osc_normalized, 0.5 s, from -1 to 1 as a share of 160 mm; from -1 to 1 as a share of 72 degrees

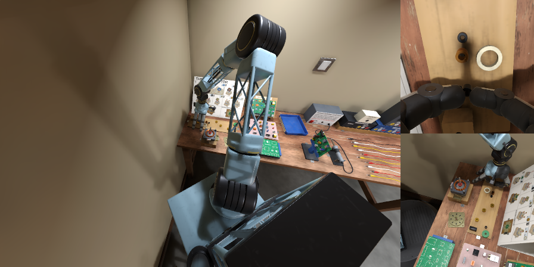R 650 -207 47, 0 0 -100, -66 75 0, 4, tips 0 -15 158, 30 111 168, 0 13 160, -30 113 167. Base. Camera 6 167 836, 53 -29 -80, -49 -87 0

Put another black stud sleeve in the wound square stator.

[-0.384, 0.123, 0.435, 0.000, 0.001, -0.138, 1.00, 0.000, 0.000, 0.000, 0.000, -0.056, 0.028, 0.000, 0.000, 0.000, 0.000, -0.035, 0.018, 0.000, 0.000, 0.000]
